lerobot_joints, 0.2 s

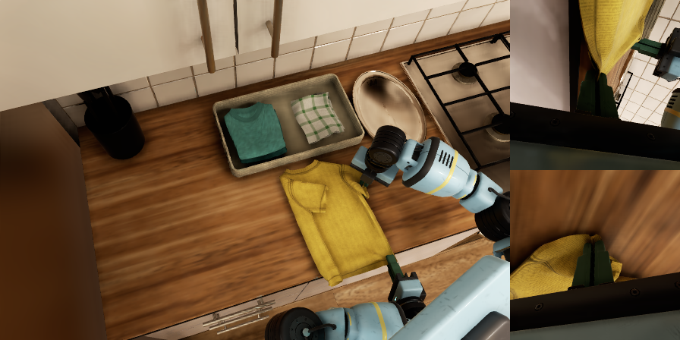R joints 117 33 -78 69 84 -100 98, 629 -257 926, -1 0 -100, -89 -46 1, 2. L joints 122 -14 -108 111 -158 93 21, 416 -188 917, 84 -37 -41, 37 -17 91, 3. Torso joints 367. Base. Camera 397 230 1944, 37 -21 -91, -48 -88 1
{"right_j1.pos": 117.0, "right_j2.pos": 32.8, "right_j3.pos": -77.7, "right_j4.pos": 68.9, "right_j5.pos": 84.0, "right_j6.pos": -99.8, "right_j7.pos": 97.9, "right_grip.pos": 2, "left_j1.pos": 122.1, "left_j2.pos": -14.2, "left_j3.pos": -108.1, "left_j4.pos": 110.9, "left_j5.pos": -158.1, "left_j6.pos": 92.9, "left_j7.pos": 21.3, "left_grip.pos": 2, "t1.pos": 367.2, "forward.pos": 0.0, "left.pos": 0.0, "turn_left.pos": 0.0}

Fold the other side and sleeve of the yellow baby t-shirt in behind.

{"right_j1.pos": 117.7, "right_j2.pos": 32.4, "right_j3.pos": -77.5, "right_j4.pos": 67.4, "right_j5.pos": 84.0, "right_j6.pos": -100.3, "right_j7.pos": 93.8, "right_grip.pos": 0, "left_j1.pos": 121.8, "left_j2.pos": -14.1, "left_j3.pos": -107.5, "left_j4.pos": 110.9, "left_j5.pos": -158.0, "left_j6.pos": 93.3, "left_j7.pos": 22.0, "left_grip.pos": 0, "t1.pos": 367.3, "forward.pos": 0.0, "left.pos": 0.0, "turn_left.pos": 0.0}
